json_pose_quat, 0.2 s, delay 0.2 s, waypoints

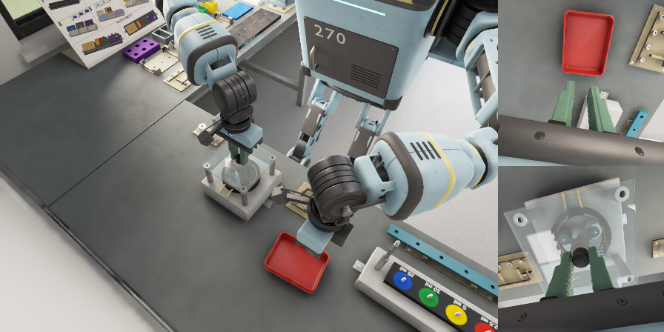R 492 -70 139, 1 -1 -100, -2 -100 1, 21. L 596 208 172, 0 0 -100, -100 1 0, 19. Base. Camera 872 272 781, -46 -38 -80, -60 80 -3
{"right": {"position": [0.492, -0.070, 0.139], "rotation": [0.003, 1.000, -0.009, 0.003], "gripper": 0.021}, "left": {"position": [0.596, 0.208, 0.172], "rotation": [0.000, -0.703, 0.711, 0.002], "gripper": 0.019}, "base": [0.000, 0.000, 0.000]}

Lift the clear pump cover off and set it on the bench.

{"right": {"position": [0.492, -0.070, 0.148], "rotation": [0.000, 1.000, -0.009, 0.002], "gripper": 0.000}, "left": {"rotation": [0.001, -0.704, 0.710, 0.003]}, "base": [-0.001, 0.000, 0.000]}
